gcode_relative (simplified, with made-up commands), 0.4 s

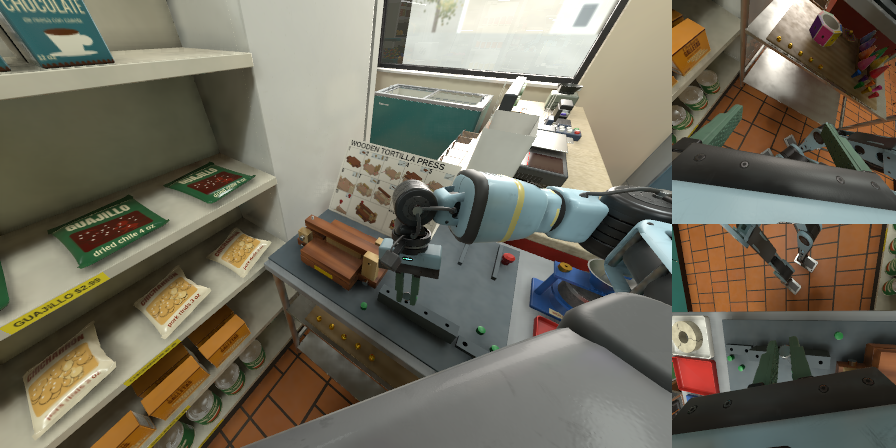R 332 -240 993, -33 3 -95, 63 75 -19, 16. L 188 209 778, 47 -57 -67, -63 -75 20, 110. Base. Head -17 41. Camera 130 -24 1422, 72 -21 -66, -28 -96 0

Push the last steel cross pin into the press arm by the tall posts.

T1 G91 G1 X37.5 Y78.8 Z-20.5 A-22.7 B-19.4 C3.2 S0.3
